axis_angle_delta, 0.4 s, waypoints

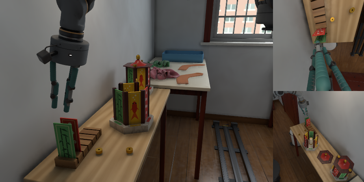R 777 95 978, 25 2 -97, -80 -56 -22, 30. Base. Camera 397 611 1214, 26 -91 -31, -96 -27 -1

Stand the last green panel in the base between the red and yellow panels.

position: 0.7 0.8 -6.1; rotation: 0.03 -0.52 -0.85 1.8
base: 0.0 0.0 0.0
